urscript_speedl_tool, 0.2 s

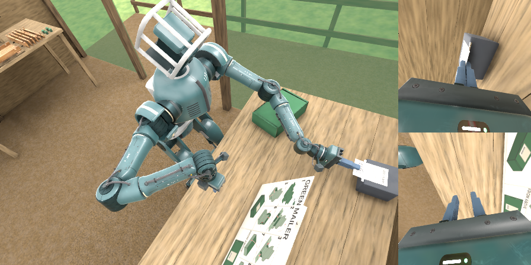R -82 788 309, -1 100 1, 83 1 -56, 28. L 490 863 383, 87 14 -48, -12 99 7, 0. Base. Camera 1744, -13 80 58, 99 16 0

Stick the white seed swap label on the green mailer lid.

speedl(in_tool([0.000, 0.000, 0.000, 0.00, 0.00, 0.00]), a=5) # right
rq_move(189) # right
speedl(in_tool([-0.005, -0.072, -0.098, 0.00, 0.00, 0.00]), a=5) # left
rq_move(254) # left
set_base([0.000, 0.000, 0.00])
